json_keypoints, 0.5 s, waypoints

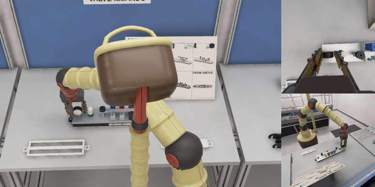R 586 406 70, 28 -5 -96, -6 -100 3, 46. Base. Camera -616 262 1386, 69 -8 -72, -10 -99 1
{"arm": {"points": [552.2, 411.6, 185.3, 587.6, 439.1, 69.2, 583.6, 373.1, 71.2]}, "base": [0.0, 0.0, 0.000]}

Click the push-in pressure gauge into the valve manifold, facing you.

{"arm": {"points": [533.4, 411.1, 237.8, 568.8, 438.6, 121.6, 564.8, 372.6, 123.6]}, "base": [0.1, 0.1, 0.000]}
